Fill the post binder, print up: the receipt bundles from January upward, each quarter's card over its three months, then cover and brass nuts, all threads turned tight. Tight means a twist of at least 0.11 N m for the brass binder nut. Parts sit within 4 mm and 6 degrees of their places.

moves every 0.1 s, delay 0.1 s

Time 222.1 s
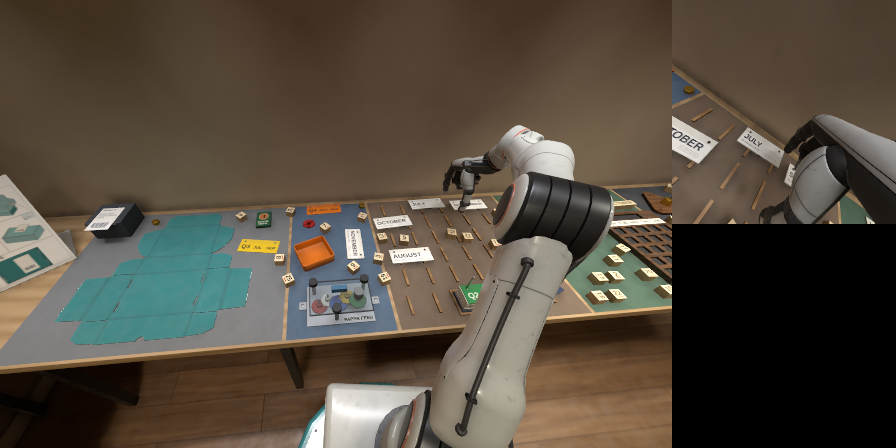C544 R607645437500600498488502599070t521504677i522629678m509562605r486557594l469555585e570564317

R502510520
R501504510
R500501502502500500500
hold
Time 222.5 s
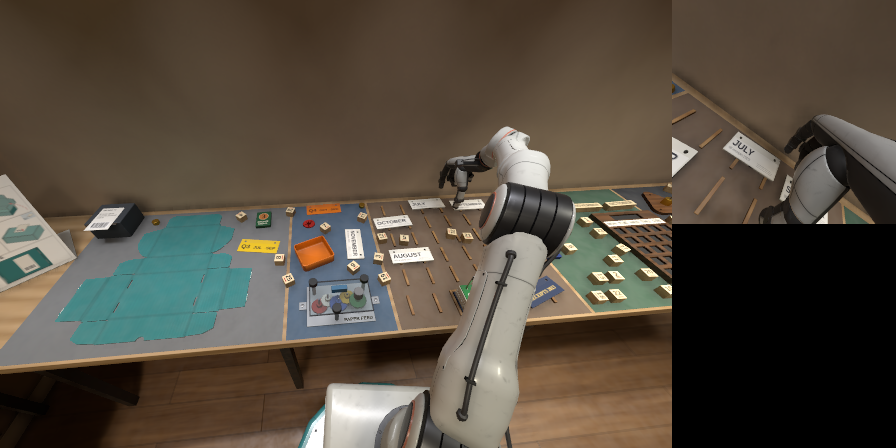C544 R608649445500600499487501599070t521504677i522629678m509562605r486557594l469555585e571569321

hold
hold
hold
hold
hold
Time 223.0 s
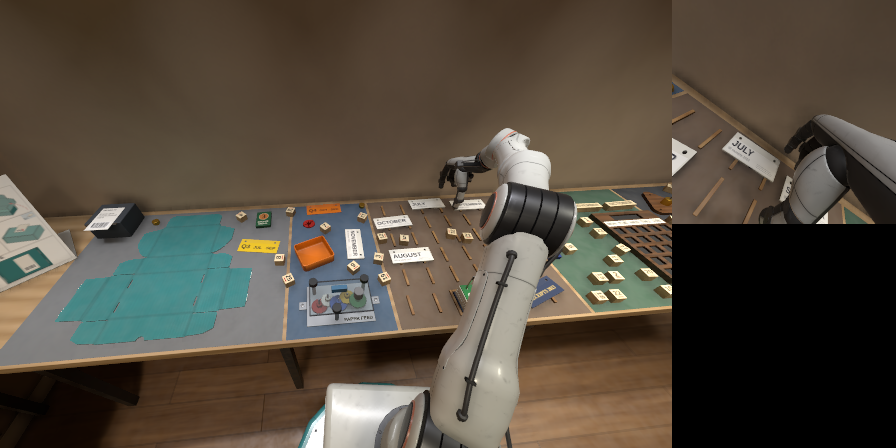C544 R608649445500600500487500599070t521504677i522629678m509562605r486557594l469555585e571568321

hold
R500498499
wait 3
R489502502498500500500
R478506505497501499500
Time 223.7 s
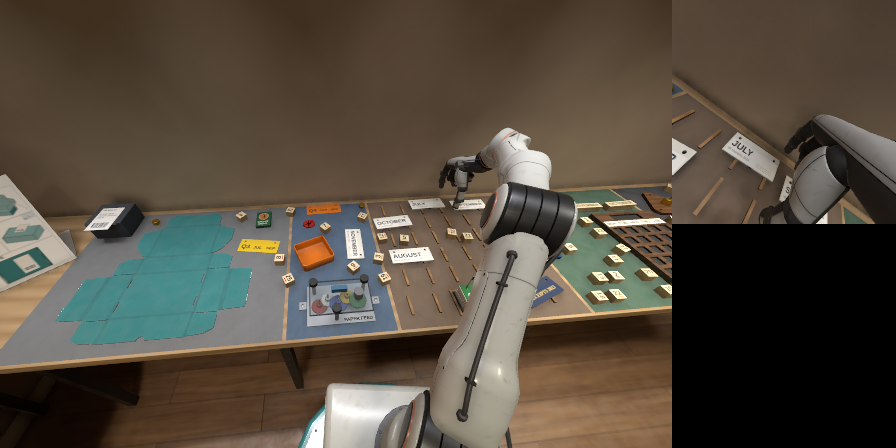C544 R607649445500600500487500599070t521504677i522629678m509562605r486557594l469555585e570569322

R470513507496501499500
R469519507496500499500
R478522505497500500500
R491519501
